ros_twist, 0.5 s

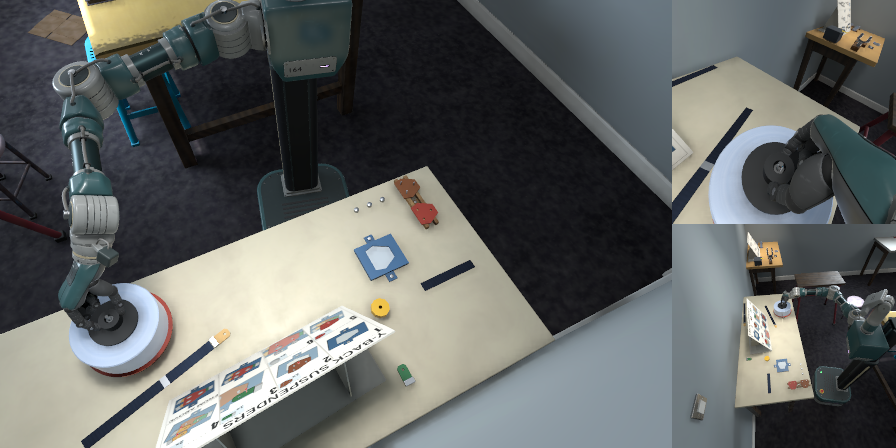R 636 -494 127, 34 20 -92, 50 -87 -1, 20, tips 14 22 124, 14 69 125, 7 45 63, -10 43 56, -22 42 51. Base. Camera 969 -130 954, -48 14 -87, 21 98 4

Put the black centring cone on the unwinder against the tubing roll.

twist: {linear: {x: -0.001, y: 0.000, z: -0.019}, angular: {x: 0.00, y: 0.00, z: 0.00}}
gripper: {position: 0.005}
thumb: {thumb_x: 0.000, thumb_y: 0.000, thumb_z: 0.000}
index: {index_x: 0.000, index_y: 0.000, index_z: 0.000}
middle: {middle_x: 0.000, middle_y: 0.000, middle_z: 0.000}
ring: {ring_x: 0.000, ring_y: 0.000, ring_z: 0.000}
little: {little_x: 0.000, little_y: 0.000, little_z: 0.000}
cmd_vel: {linear: {x: 0.000, y: 0.000}, angular: {z: 0.000}}
